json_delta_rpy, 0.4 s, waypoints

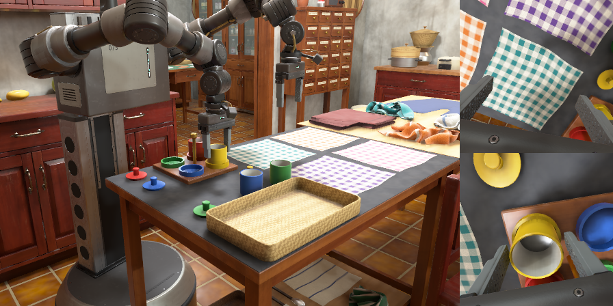R 467 30 63, 0 0 -100, -14 -99 0, 72. L 588 255 196, 0 0 -100, 0 -100 0, 110. Base. Camera 1182 -866 418, -57 76 -30, 80 59 -1

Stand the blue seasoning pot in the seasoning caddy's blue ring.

{"right": {"position": {"x": 0.1, "y": 0.2, "z": 6.2}, "rotation": {"roll": 0.0, "pitch": -0.1, "yaw": 0.0}, "grip": 0.68}, "left": {"position": {"x": -0.1, "y": -0.1, "z": 0.2}}, "base": {"forward": 0.2, "left": 0.0, "turn_left": 0.0}}
